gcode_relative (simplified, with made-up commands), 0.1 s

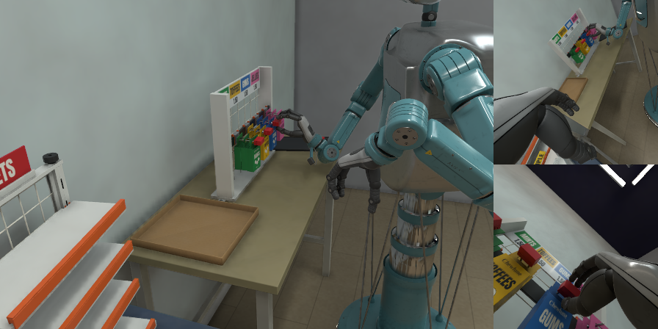R 449 -316 204, 97 -22 8, -7 5 100, 31, tips 15 24 125, 24 70 125, 7 70 125. L 273 411 273, 0 0 -100, -71 71 0, 70, tips 15 -4 125, 24 -89 126, 7 -90 126. Base. Camera 410 1203 703, 10 -91 -40, -99 -10 -4

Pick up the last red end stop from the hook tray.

T1 G91 G1 X-10.8 Y3.2 Z-0.1 A0.0 B0.0 C0.0 S30.4
T2 G91 G1 X0.0 Y0.0 Z0.0 A0.0 B0.0 C0.0 S70.0
